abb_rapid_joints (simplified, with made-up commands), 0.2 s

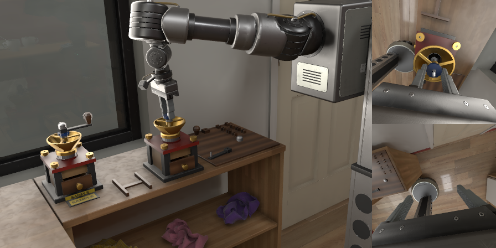R joints 130 40 -115 119 -77 27 166, 454 -282 368, 0 0 -100, 0 -100 0, 110. L joints 118 67 -128 113 -71 9 44, 429 454 212, 0 -9 -100, 100 0 0, 36. Torso joints 802. Base. Camera -782 1090 674, 81 -47 -35, -52 -85 -5
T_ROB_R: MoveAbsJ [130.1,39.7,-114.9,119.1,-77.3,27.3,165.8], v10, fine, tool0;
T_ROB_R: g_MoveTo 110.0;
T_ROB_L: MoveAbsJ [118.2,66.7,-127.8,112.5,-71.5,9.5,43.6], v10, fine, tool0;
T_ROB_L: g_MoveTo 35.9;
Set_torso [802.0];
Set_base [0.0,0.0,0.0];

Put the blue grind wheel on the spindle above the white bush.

T_ROB_R: MoveAbsJ [130.1,39.8,-114.9,119.1,-77.3,27.3,165.6], v10, fine, tool0;
T_ROB_L: MoveAbsJ [117.8,65.1,-127.9,114.0,-72.0,7.2,46.2], v40, fine, tool0;
T_ROB_L: g_MoveTo 0.1;
